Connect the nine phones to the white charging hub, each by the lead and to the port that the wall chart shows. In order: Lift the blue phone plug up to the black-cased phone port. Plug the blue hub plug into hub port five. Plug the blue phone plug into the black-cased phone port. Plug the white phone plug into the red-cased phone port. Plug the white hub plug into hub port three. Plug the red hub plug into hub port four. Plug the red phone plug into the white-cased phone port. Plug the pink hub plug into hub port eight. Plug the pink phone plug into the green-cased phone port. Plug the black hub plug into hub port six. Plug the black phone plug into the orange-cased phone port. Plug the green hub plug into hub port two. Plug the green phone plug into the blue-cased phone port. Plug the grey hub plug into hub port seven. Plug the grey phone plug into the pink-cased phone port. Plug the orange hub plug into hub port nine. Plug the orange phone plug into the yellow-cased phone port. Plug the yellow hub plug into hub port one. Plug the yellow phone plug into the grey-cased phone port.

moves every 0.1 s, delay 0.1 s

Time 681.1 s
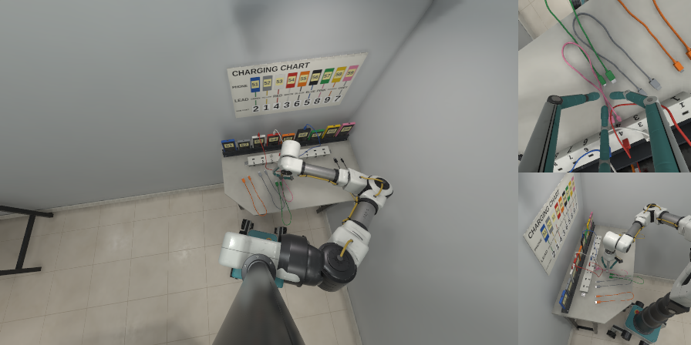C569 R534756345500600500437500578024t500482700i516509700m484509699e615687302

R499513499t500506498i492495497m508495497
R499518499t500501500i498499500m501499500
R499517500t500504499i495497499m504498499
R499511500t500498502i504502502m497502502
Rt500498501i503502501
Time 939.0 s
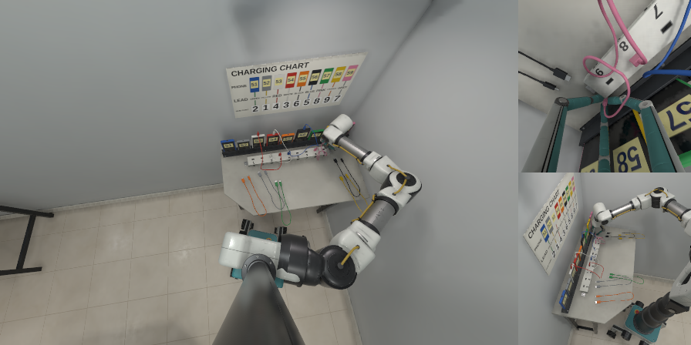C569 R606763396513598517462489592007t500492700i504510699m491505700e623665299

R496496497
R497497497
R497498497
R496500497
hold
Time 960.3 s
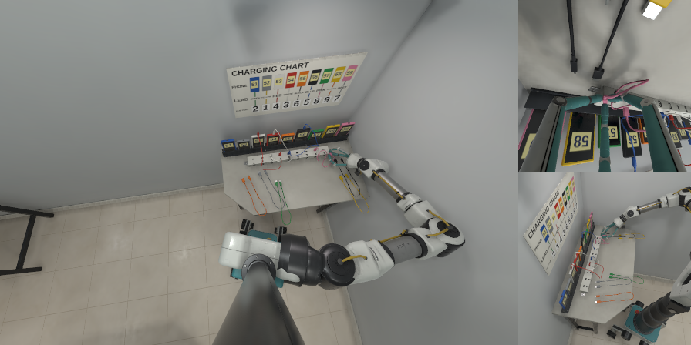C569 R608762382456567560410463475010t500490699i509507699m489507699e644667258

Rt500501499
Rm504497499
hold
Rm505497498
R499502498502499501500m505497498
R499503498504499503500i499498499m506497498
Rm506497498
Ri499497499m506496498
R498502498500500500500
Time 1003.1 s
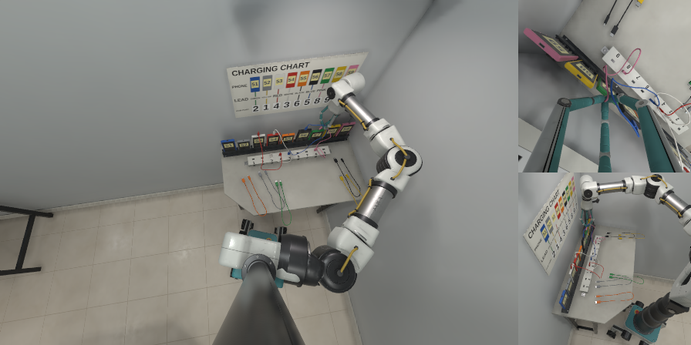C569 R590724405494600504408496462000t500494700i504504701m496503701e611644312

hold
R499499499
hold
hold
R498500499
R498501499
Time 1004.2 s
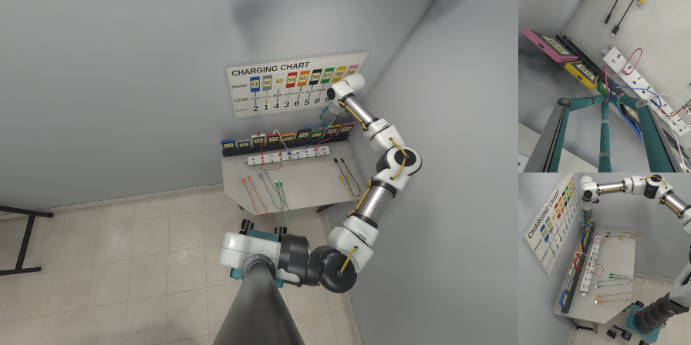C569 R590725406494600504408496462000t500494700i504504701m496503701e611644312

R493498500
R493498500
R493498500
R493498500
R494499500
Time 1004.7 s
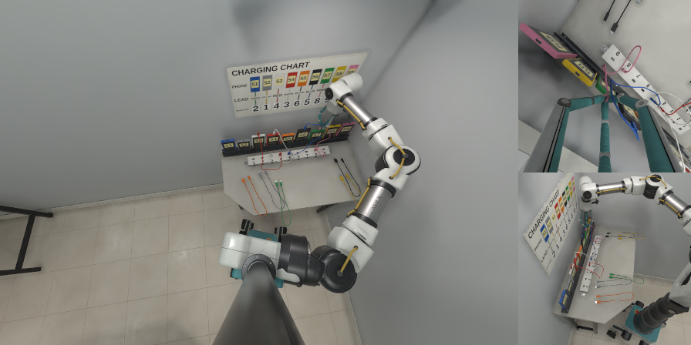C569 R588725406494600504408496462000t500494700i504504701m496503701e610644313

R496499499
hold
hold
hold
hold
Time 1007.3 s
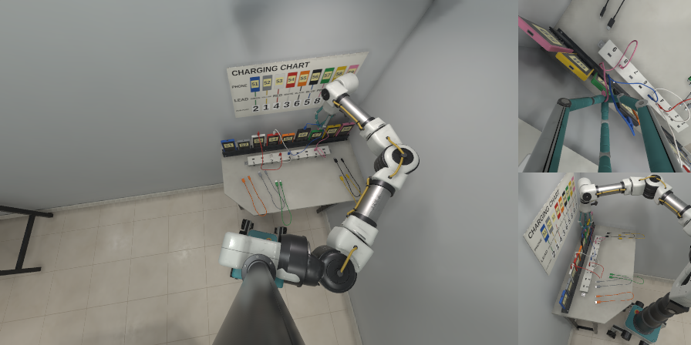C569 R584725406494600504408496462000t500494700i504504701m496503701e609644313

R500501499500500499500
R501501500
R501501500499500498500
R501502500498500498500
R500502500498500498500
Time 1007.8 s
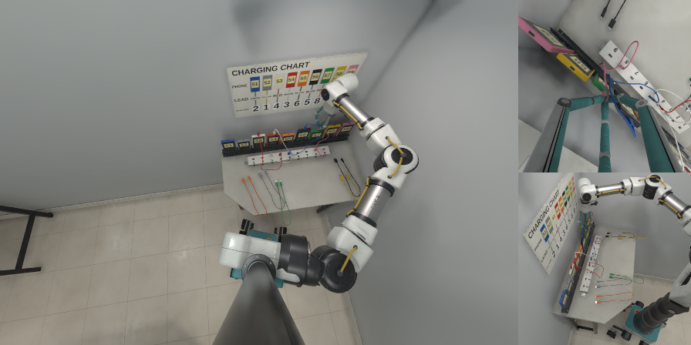C569 R585725406495600504408497462000t500494700i504504701m496503701e609644314

hold
hold
hold
hold
hold
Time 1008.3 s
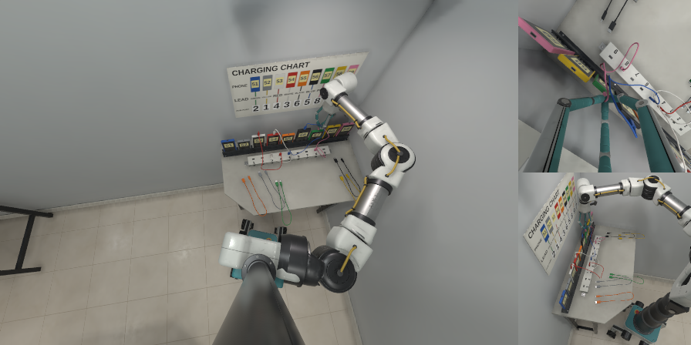C569 R585725407497600502408498462000t500494700i504504701m496503701e607644315

R500501499t500520492i477485489m523486488
Ri476485488m524485487
R501501499
hold
R500502498t500521491m524485487
R499502497
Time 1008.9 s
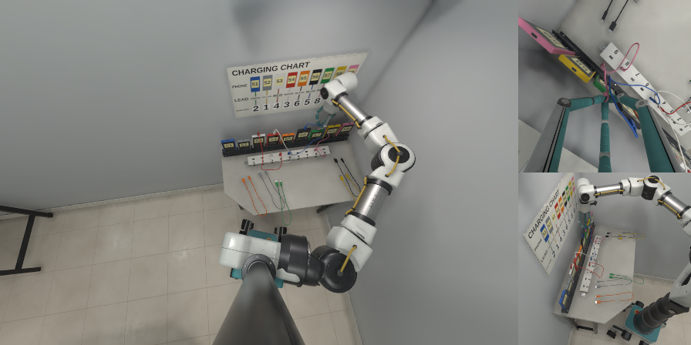C569 R586725407497600502408498462000t500495700i504504700m496503701e607644315

R498502497
R497502498
R498502500
R499502501
R500503500
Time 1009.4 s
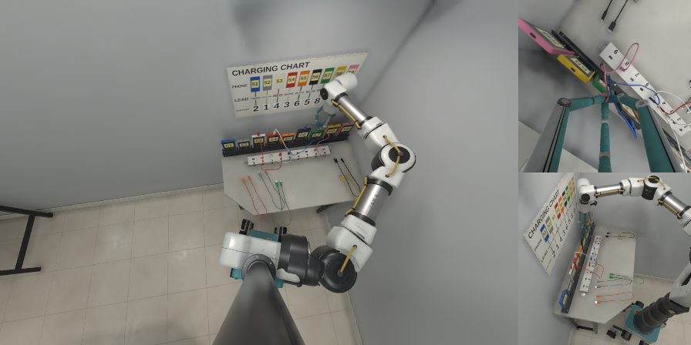C569 R585726407497600502408498462000t500495700i504504700m496503701e608644315

R500503498
hold
hold
hold
R499503499
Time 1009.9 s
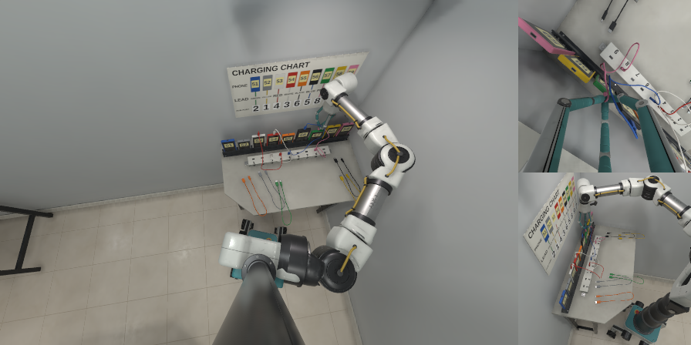C569 R586726407497600502408498462000t500495700i504504700m496503701e608645315

hold
hold
hold
Rt500523490i474483486m527484485
R500504498i473483486m527483485
R499504497
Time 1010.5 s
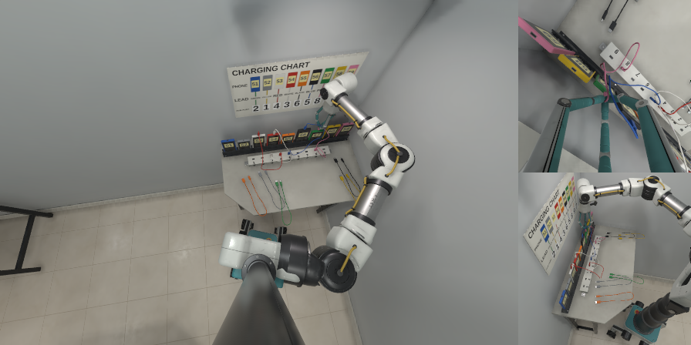C569 R586726407497600502408498462000t500495700i504504700m496503701e608645315

R499505497
hold
R500505498
hold
R500505499
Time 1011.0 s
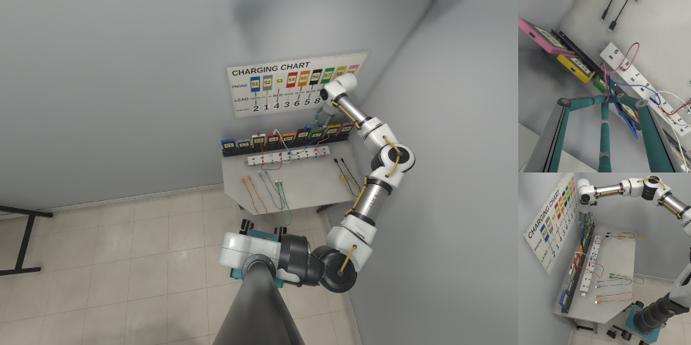C569 R586726407497600503408498462000t500495700i504504700m496503701e608645315

R499505498e498500502
R499506498
hold
R500507498
hold
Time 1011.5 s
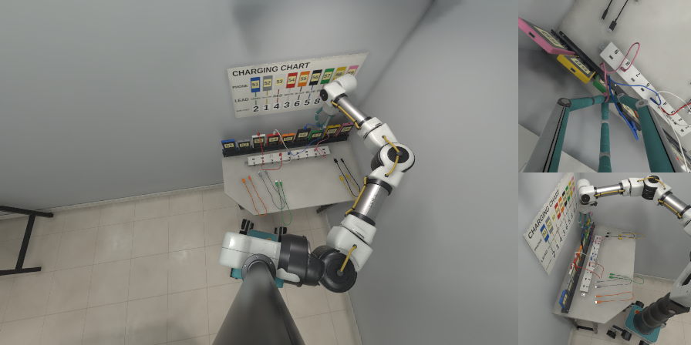C569 R586727407497600503408498462000t500495700i504504700m496503701e608645315

hold
R499506498
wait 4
R499507499
hold
R499508498
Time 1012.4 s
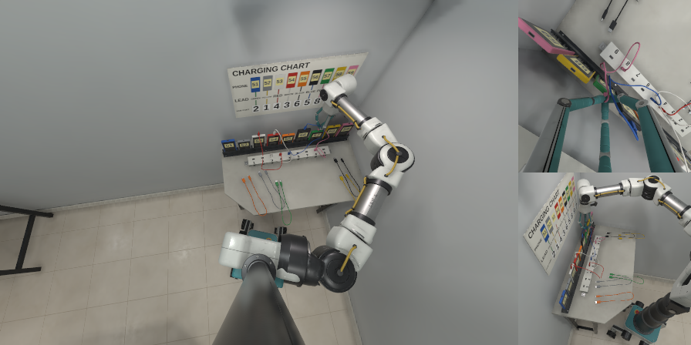C569 R586728407497600503408498462000t500495700i504504700m496503701e608645316

hold
R500508497
R501508497
R501509498
R500509498
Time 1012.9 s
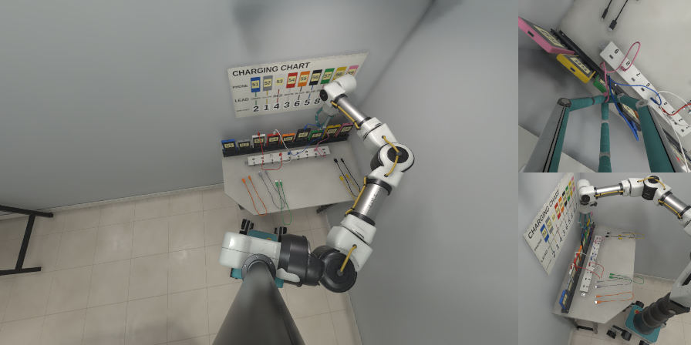C569 R586728407497600503408498462000t500495700i504505700m496503701e608645316

hold
R499509498
R499510497
R500510498
hold
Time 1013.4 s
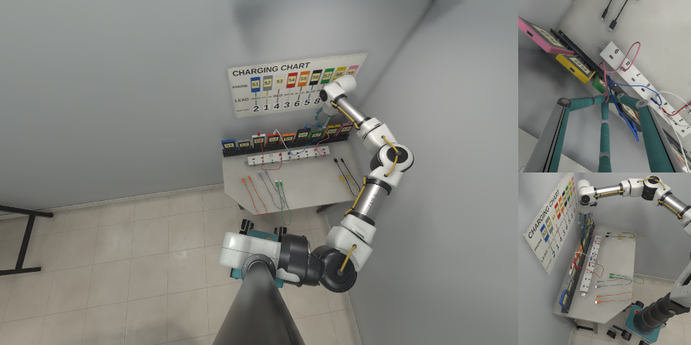C569 R586729407497600503408498462000t500495700i504504700m496503700e608645316

hold
hold
R499507498
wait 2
R499505498t500527487i467479481m532480481
R499504498t500540478i453470466m547472466
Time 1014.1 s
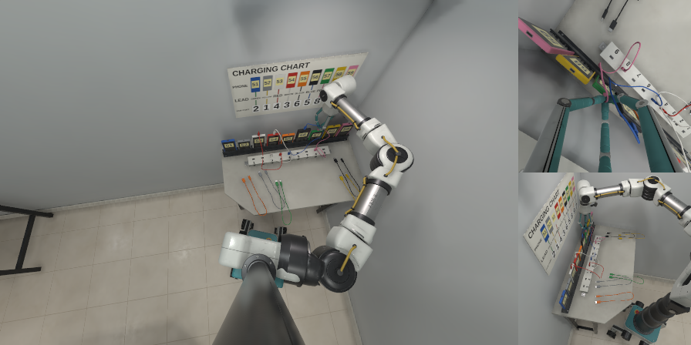C569 R586729408497600503408498462000t500495700i504505700m497503700e608646316

R499502498t500546473i446467458m554468458
R499501498t500545474i447467459m553468459
Rt500531483i461475473m539476473
Rt500503495i491493492m508494492
Rt500483500i514506499m485508499
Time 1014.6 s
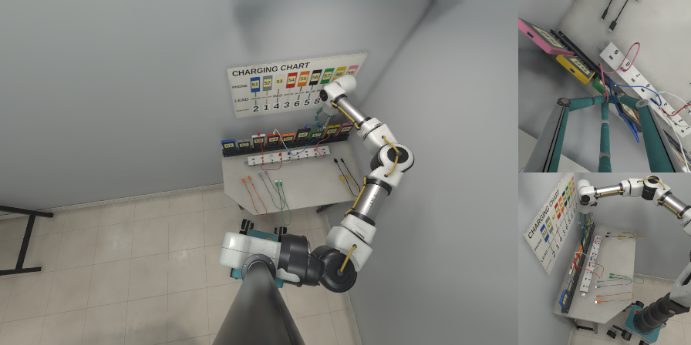C569 R586728407497600502408498462000t500495699i504504699m497503699e608645315

Rt500480501i518509501m481511501
Rt500480503i520510503m479512503
R499498499t500494501i508504501m492504501
Rt500501500i501500500m499500500
Ri498499500m503498500
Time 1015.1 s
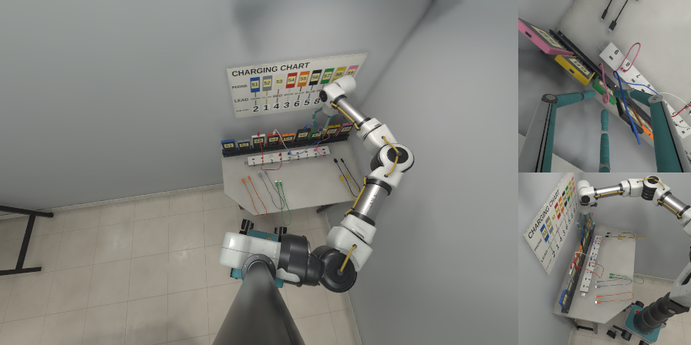C569 R586729406497600502408498462041t500474700i523513699m476514700e607646315

Rm502499500
hold
R498496499
R498492499
R498488499
R499485498
R498482497
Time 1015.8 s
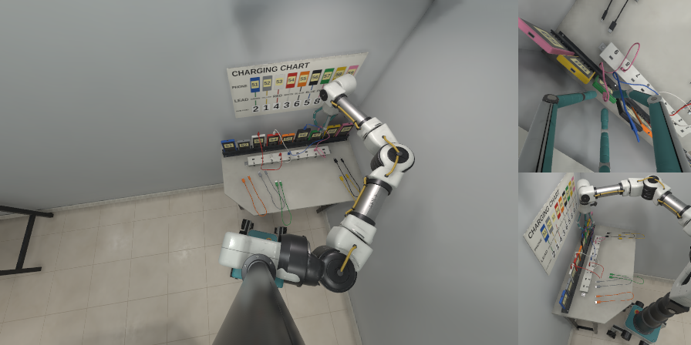C569 R585727406497600502408498462036t500475699i521512700m479512700e607645315

R497480497
R496478497
R495477496
R495474494e500487497
R495470492e501483495
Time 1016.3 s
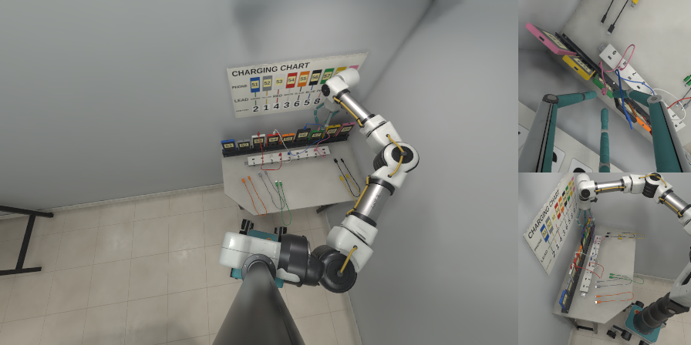C569 R584718405497600502408498462036t500475699i521512700m479512700e608640313

R496469492e501485496
R497472493e501490497
R498483495e500496499
R498491497e499497500
Re499501501
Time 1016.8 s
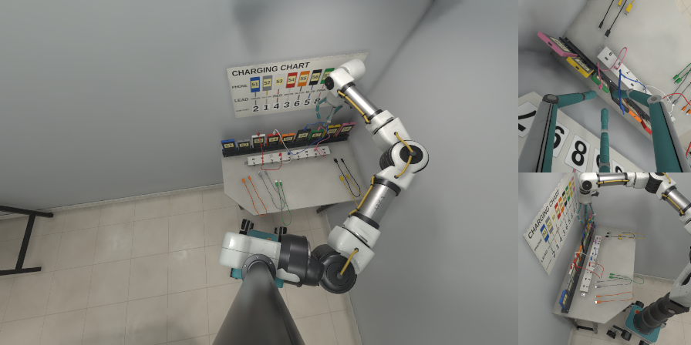C569 R584708403497600502408498462036t500475699i521513700m479512700e609635312

hold
hold
R498499494500500499500
R497498488i500499500
R496498481499499498500
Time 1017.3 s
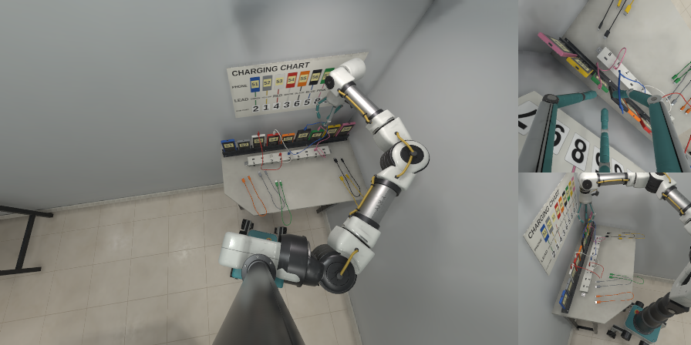C569 R583707402497600502408498462036t500475699i521513700m479512700e609635311

R495497476
R495498473498499498500
R495498472498500498500e513495487
R496499471e514494485
R496501471
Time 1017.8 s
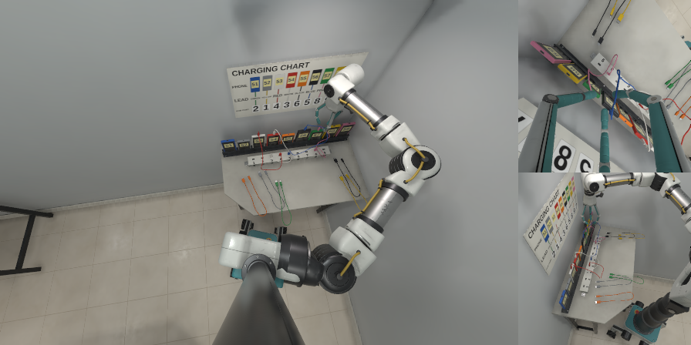C569 R582707393500600501408500461036t500475699i521512700m479512700e615633306

R496502471
R498502473
R498502477
R498501481i500501500
R498501488
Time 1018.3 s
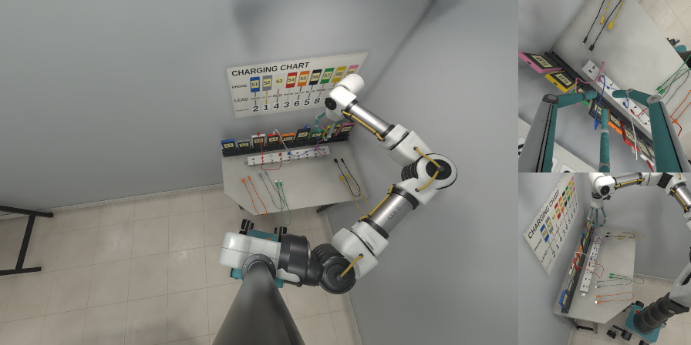C569 R581708382501600500408501461036t500475699i521512700m479512700e622632299

hold
R498499498
R498499499
hold
R499499498t500503500i498498500m503499500
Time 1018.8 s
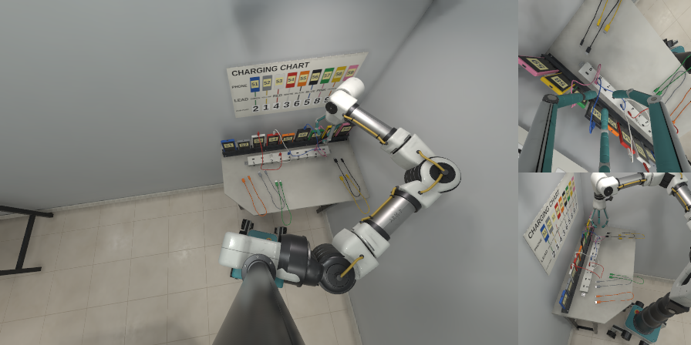C569 R581709379500600500408500461036t500475699i521512700m479512700e623633297

R504502497501502500500t500505500i496497500m504497500
R511505494502504501500t500505500i496497500m504497500
R523512487503509502500t500505499i494497498m506496498
R534518482504513503500t500515495i480489493m520489493e527513467
R542523477504516504500t500504499i495497499m505497499e531516458
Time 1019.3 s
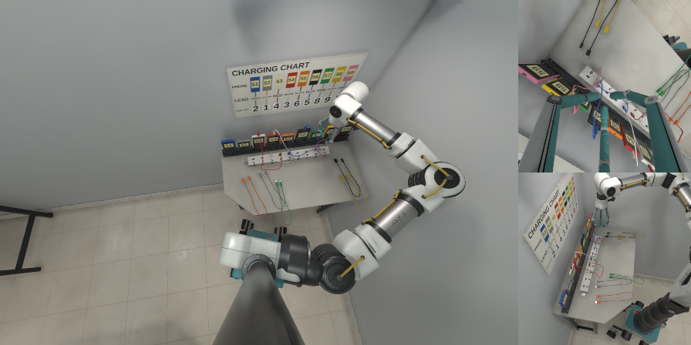C569 R586711377499600502406500467020t500483699i514508698m486508698e627634294

R545524477505517504500t500495502i506503503m494504503e530517455
R545526477505518504500e527519456
R544528479505518504500
R537531485504516504500
R528534492503514503500
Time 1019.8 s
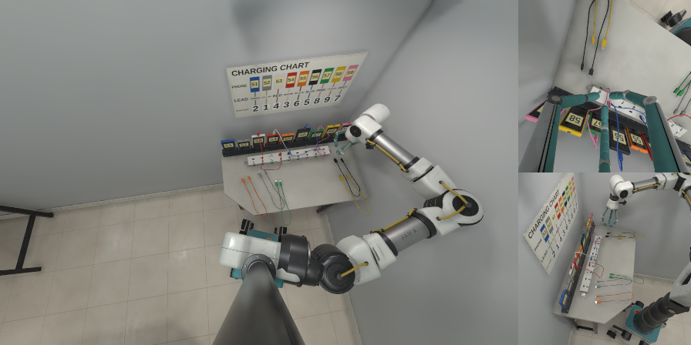C569 R605723368494599510400495492023t500482699i515509700m485509700e638641276

R519539500502513501500
R513543506502512500500
R510544509502511500500e499515505
R509543510502510500500e498513508
R509542509502510501500
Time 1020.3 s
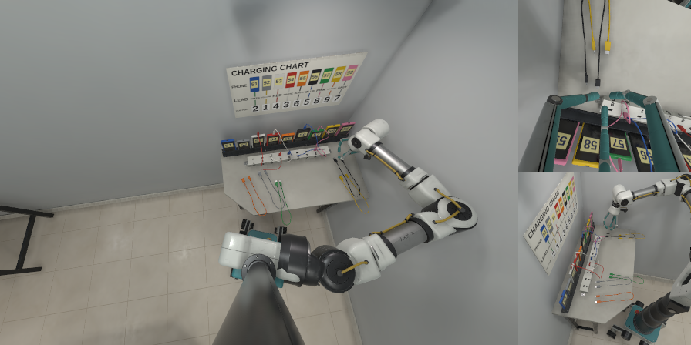C569 R613741370494599514401493511023t500482699i516509700m484509700e640649272

R508540508502509501500
R507533506501508500500
R504522504501505500500
R502510502
hold
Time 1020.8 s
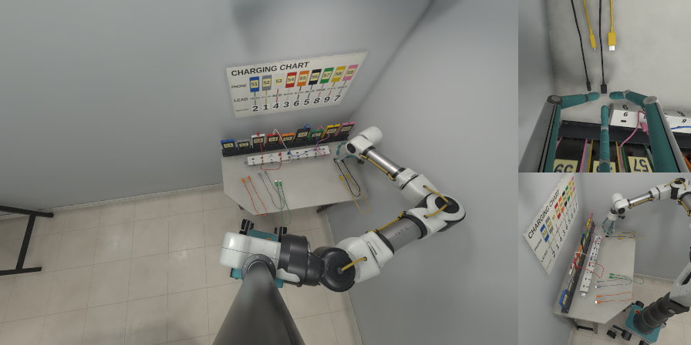C569 R617756373495599516403491522023t500482699i516509700m484509700e639655276

hold
R499499499
hold
R499500499
R499507499500499500500
R499515499500497500500
R499523499500495499500
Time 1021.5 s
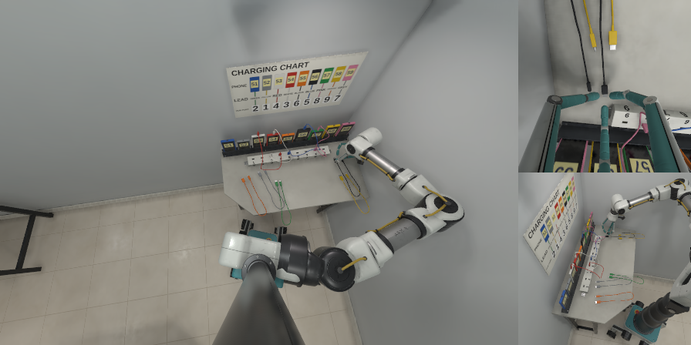C569 R617758374495599516403491522023t500482699i516509700m484509700e639656277

R499525500501495499500
R499521500
R499515499e498505504
R499509499
R499505499500500500500
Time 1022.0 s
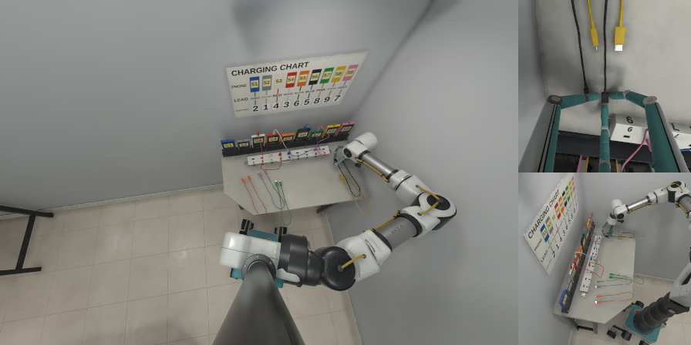C569 R617767374495598517402492517023t500482699i516509700m484509700e638659278

R499502499
hold
hold
Rt500503500i498499500m503498500
Rt500505500i496498500m505497500
hold
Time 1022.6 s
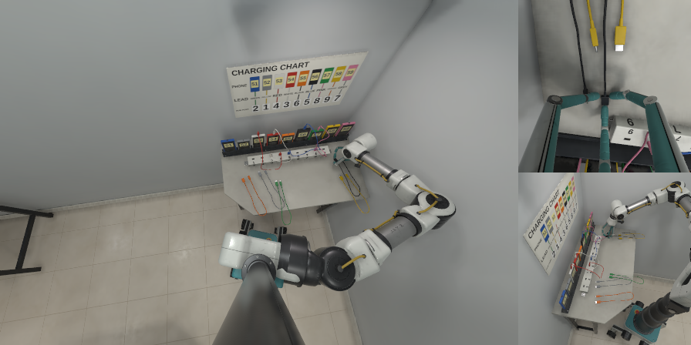C569 R618768374494598517402492517023t500482699i515508699m484509700e638659279

Rt500501499i498499499m503498499
Rt500504498i493496497m508496497
R499502498t500509497i488493495m513493495
hold
hold
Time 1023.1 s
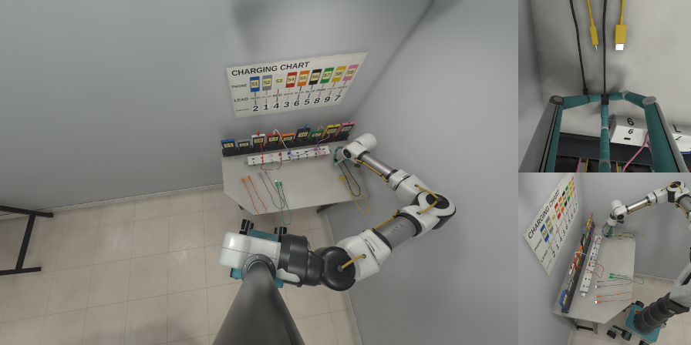C569 R617768374494598517402491517016t500487699i513508699m488507698e638659279

Ri488493496m508495498
R499498498i488492496
R499493497i489492496m507496499
R499483498
R499476498t500507498i491492497m505497499
R498478500t500505498i493493497m503499499
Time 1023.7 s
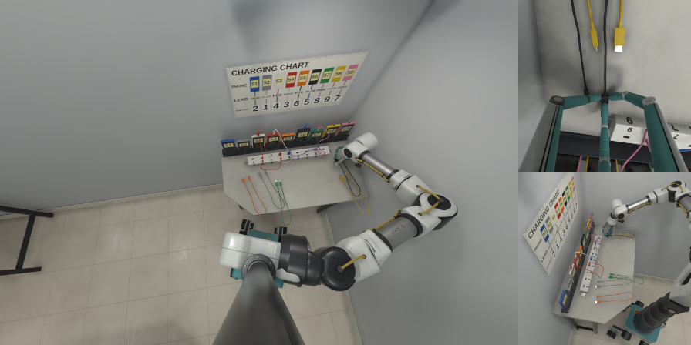C569 R617765373494598517402492517014t500487699i512508699m490506699e638658278

R499487499
Ri493492497
R499498499
hold
hold
